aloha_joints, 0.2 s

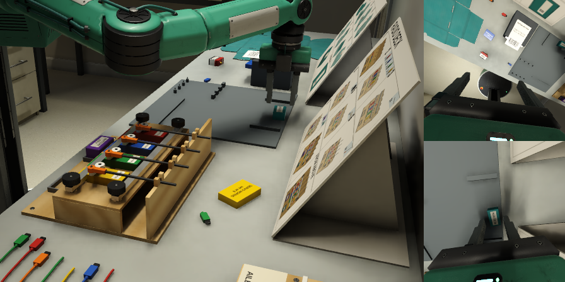R joints 74 36 -71 77 -105 96 -40, 700 -261 52, 0 0 -100, 98 -21 0, 42. L joints 117 30 -95 95 -66 97 -115, 563 111 319, 0 0 -100, 0 -100 0, 110. Torso joints 553. Base. Camera 525 -1298 431, 2 90 -43, 100 0 3
[2.049, 0.531, -1.652, 1.655, -1.149, 1.697, -2.007, 1.00, 1.296, 0.634, -1.241, 1.348, -1.831, 1.675, -0.693, 0.38, 0.553, 0.000, 0.000, 0.000]

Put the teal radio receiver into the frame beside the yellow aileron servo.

[2.049, 0.531, -1.652, 1.655, -1.149, 1.697, -2.007, 1.00, 1.285, 0.632, -1.246, 1.342, -1.837, 1.661, -0.698, 0.38, 0.553, 0.000, 0.000, 0.000]
